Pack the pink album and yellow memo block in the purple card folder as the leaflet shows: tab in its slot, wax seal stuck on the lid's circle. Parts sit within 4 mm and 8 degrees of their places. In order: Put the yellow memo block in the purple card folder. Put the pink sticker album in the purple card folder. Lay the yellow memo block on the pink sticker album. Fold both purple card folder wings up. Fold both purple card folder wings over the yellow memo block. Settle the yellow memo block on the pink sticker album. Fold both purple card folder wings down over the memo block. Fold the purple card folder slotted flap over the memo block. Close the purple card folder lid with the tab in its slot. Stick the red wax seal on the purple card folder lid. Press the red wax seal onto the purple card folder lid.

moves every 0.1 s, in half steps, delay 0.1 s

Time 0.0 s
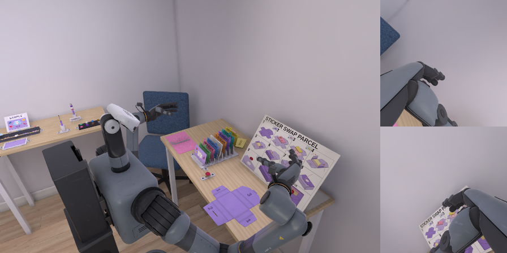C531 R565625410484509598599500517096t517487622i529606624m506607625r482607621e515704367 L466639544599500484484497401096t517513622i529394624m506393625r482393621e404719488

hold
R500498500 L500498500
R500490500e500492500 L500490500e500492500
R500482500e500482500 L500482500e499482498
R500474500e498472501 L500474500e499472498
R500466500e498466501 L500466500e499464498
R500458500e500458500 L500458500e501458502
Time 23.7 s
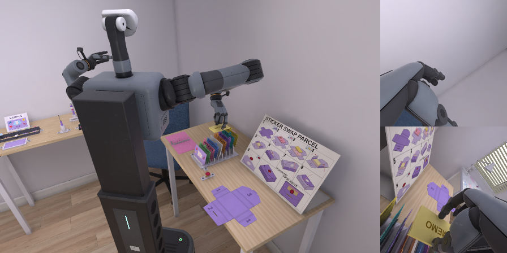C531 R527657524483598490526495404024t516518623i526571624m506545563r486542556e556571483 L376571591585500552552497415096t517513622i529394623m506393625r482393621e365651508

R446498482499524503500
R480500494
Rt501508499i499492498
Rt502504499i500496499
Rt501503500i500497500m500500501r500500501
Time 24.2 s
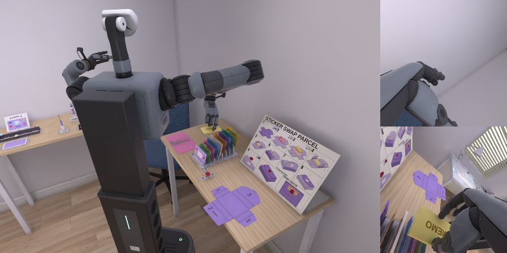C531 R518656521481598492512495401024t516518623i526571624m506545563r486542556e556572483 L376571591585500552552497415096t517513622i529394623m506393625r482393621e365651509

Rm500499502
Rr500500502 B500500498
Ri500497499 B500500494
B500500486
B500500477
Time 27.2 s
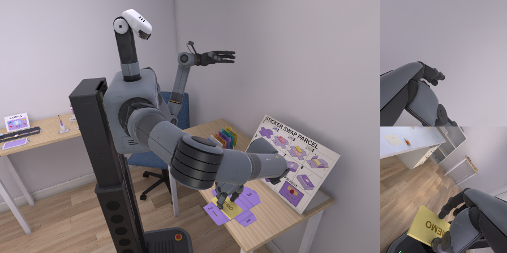C531 R518656389487598516409495459024t516518624i526571624m506544566r487542558e495572342 L542571545576500435435497424096t517513622i529394623m506393625r482393621e458651532

R501500502 B500500453
B500500459
B500500465
L499500503 B500500472
B500500480
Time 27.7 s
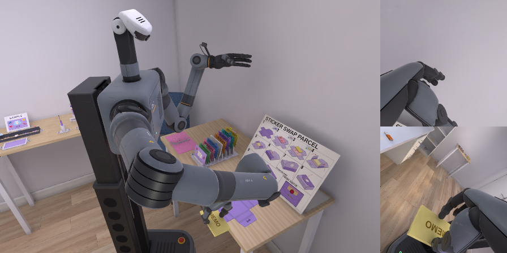C531 R507656375490598518404495474024t516518624i526571624m506544566r487542558e475572333 L555571526564500423423497436096t517513622i529394624m506393625r482393621e471651526

B500500487
R501500502500498500500 L497500503
hold
R501498502
hold
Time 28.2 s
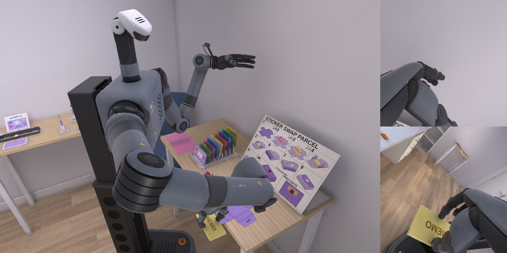C531 R504656373490598518403495476024t516518624i526571624m506544566r487542558e470572331 L557571522562500421421497438096t517513622i529394623m506393625r482393621e474651524

hold
hold
hold
Lm500513500r500505501
Lm500539491r502527499
Li500501500m500556469r505559478
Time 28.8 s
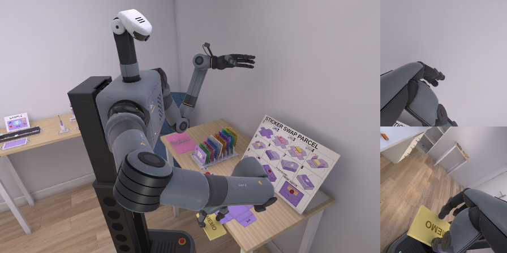C531 R504656373490598518403495476024t516518624i526571624m506544566r487542558e470572331 L557571522562500421421497438096t517513622i529394623m506402625r482397622e474651524

Lm500546455r504558453
Lm500523462r502534450
Lm500506480
Lm500501493
Lr500500496
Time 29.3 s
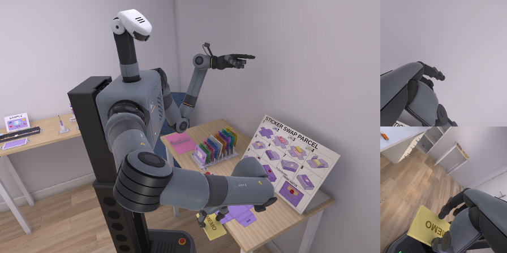C531 R504656373490598518403495476024t516518624i526571624m506544566r487542558e470572331 L557571522562500421421497438071t517513622i529395624m506456576r487460569e473651524

hold
L501500497498502501500
L502502490497506503500e499498512
L504504485496510506500e496494526
L505506481495512509500e496492535
L506510473493516514500e496488541
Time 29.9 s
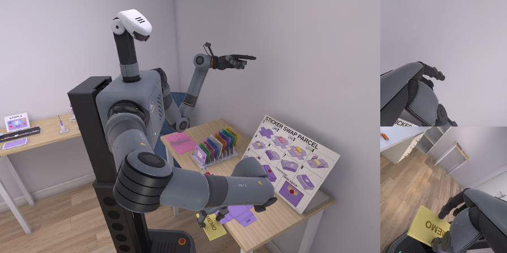C531 R504656373490598518403495476024t516518624i526571624m506544566r487542558e470572331 L557571520559500419419494442071t517513622i529395624m506456575r487460567e473650526

L507514466491520519500e494484551
L510522463491522524500e491478559
L509530461490524531500e490472566
L507540462488524538500e490466570
L506550464488520547500e487458574
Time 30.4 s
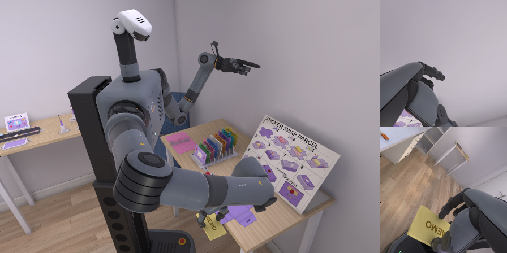C531 R504656373490598518403495476024t516518624i526571624m506544566r487542558e470572331 L559576511542503409413473459071t517513622i529395624m506456575r487460567e471646540

L504562470488518556500e486450576
L504572479488514562500e483440580
L501580488489506568500e482432578
L496588502491498574500e481426572
L491592515495492577500e483418566
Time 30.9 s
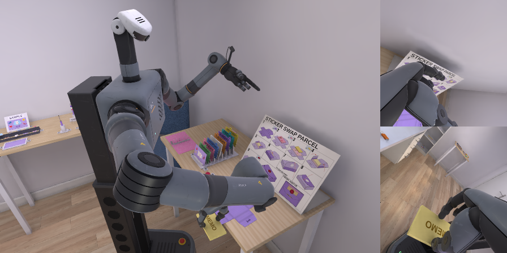C531 R504656373490598518403495476024t516518624i526571624m506544566r487542558e470572331 L560594503525510404436427476071t517513622i529395624m506456575r487460567e467631561

L489596529496484580500e485410561
L485594546499476581500e487404554
L481590561503468580500e487402545
L476582574506460578500e489400535
L472572585509454575500e494396527
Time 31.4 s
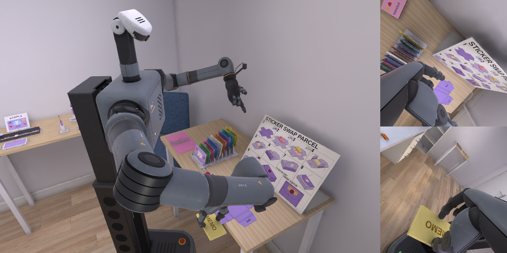C531 R504656373490598518403495476024t516518624i526571624m506544566r487542558e470572331 L557620513529527408507404474071t517513622i529395624m506456575r487460567e463607576

L469560593513452569500e493398518
L467548598517448563500e498406510
L468534600519446557500e503408501
L468522600518448551500e505414496
L470508594519450544500e507422490
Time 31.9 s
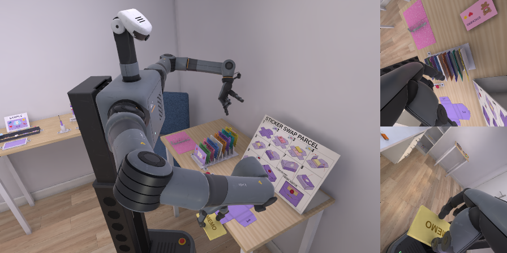C531 R504656373490598518403495476024t516518624i526571624m506544566r487542558e470572331 L549637539541559431572433485071t517513622i529395624m506456575r487460567e462581581

L471498587521452537500e508432488
L474492579520456530500e507438486
L476488570518460525500e506446484
L482484558515466520500e509460485
L484486544512474517500e505468487
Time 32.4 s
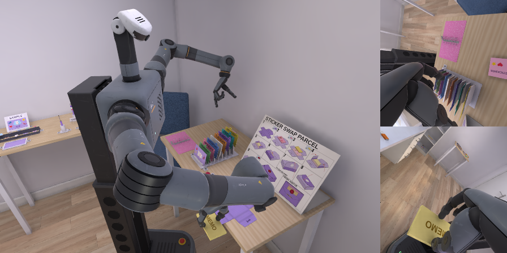C531 R504656373490598518403495476024t516518624i526571624m506544566r487542558e470572331 L542637563541583462591460513071t517513622i529395624m506456575r487460567e463563577

L490486533509482511500e504474489
L494490522507488506500e501482493
L496496511503494503500e499494498
L498498501
hold
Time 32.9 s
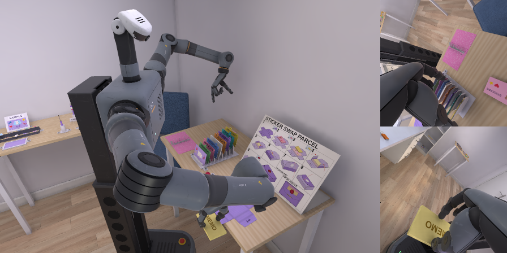C531 R504656373490598518403495476024t516518624i526571624m506544566r487542558e470572331 L540635571538589475591468525071t517513622i529395624m506456575r487460567e464557575

hold
hold
L500500500500498500500
L500504504498492501500
L500512511498480501500
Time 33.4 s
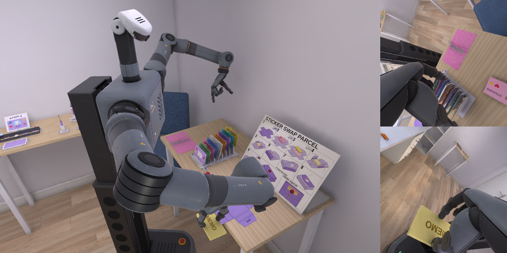C531 R504656373490598518403495476024t516518624i526571624m506544566r487542558e470572331 L540635571539589475591468526071t517513622i529395624m506456575r487460567e464556575

L502522519497466503500
L502530523493454505500
L501542528491442509500e493536514
L502552530490432511500e498540514
L505560526488426516500e501544513
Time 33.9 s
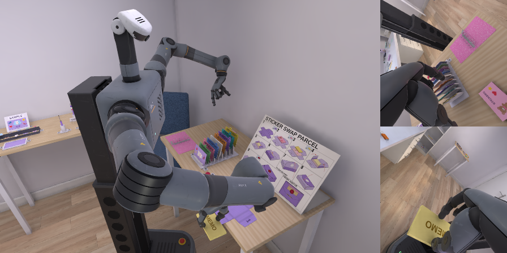C531 R504656373490598518403495476024t516518624i526571624m506544566r487542558e470572331 L540643577541590487574475563071t517513622i529395624m506456575r487460567e463562577

L502568523486420522500e507544510
L504574518485416526500e510548509
L506578513484416529500e513546505
L509578505483418531500e521544502
L511576500485424535500e523542498
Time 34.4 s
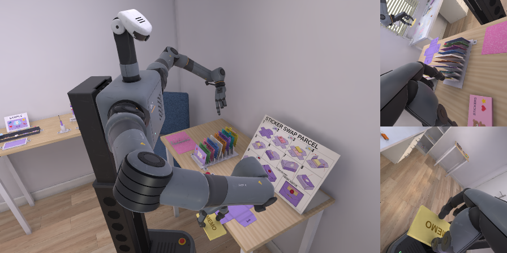C531 R504656373490598518403495476024t516518624i526571624m506544566r487542558e470572331 L541663583523597499512498599071t517513622i529395624m506456575r487460567e465575580

Re500502500 L512572497487428534500e529540496
L515566494489434533500e530532493
L515556494491442530500e527526492
L515544494493452525500e528522494
L513536494494460522500e523518492
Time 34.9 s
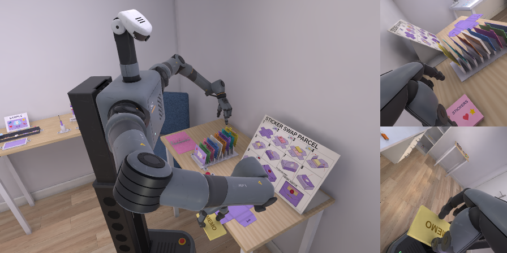C531 R504656373490598518403495476024t516518624i526571624m506544566r487542558e470573331 L544680581493599492452504588071t517513622i529395624m506456575r487460567e473585578

L514526496497470517500e518514492
L508518499498480510500e511508495
L505508498500490504500
L500502500501496502500
hold
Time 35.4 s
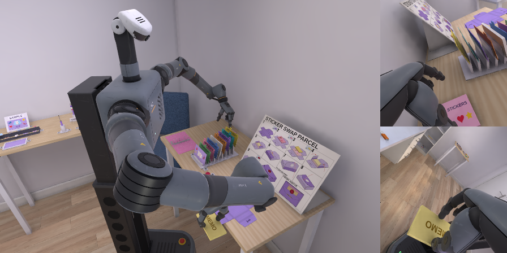C531 R504656373490598518403495476024t516518624i526571624m506544566r487542558e470572331 L546686580484598487435499576071t517513622i529395624m506456575r487460567e477589577

hold
L513528505t500497501i500503501
L524558509
L526572508500500500500
L523568512
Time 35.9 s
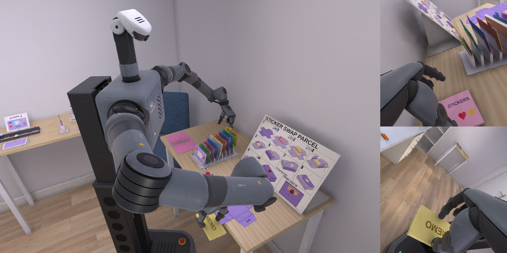C531 R504656373490598518403495476024t516518624i526571624m506544566r487542558e470572331 L549693582484598486434500575067t517511623i529397624m506456575r487460567e481596574

L513558505
L503548501
L495540504503498501500e516564456
L499528503502500499500e515558454
L504512498e509536470
